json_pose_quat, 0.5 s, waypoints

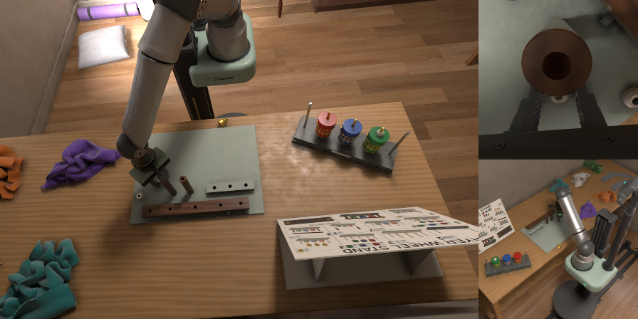R -211 -476 22, 0 0 -100, -67 -74 0, 35. Base. Camera 78 -856 833, -3 47 -88, 100 -6 -6
{"arm": {"position": [-0.211, -0.476, 0.022], "rotation": [0.000, -0.933, 0.360, -0.002], "gripper": 0.035}, "base": [0.000, 0.000, 0.000]}

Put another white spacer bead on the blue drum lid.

{"arm": {"position": [-0.211, -0.476, 0.029], "rotation": [0.001, -0.931, 0.364, -0.002], "gripper": 0.009}}
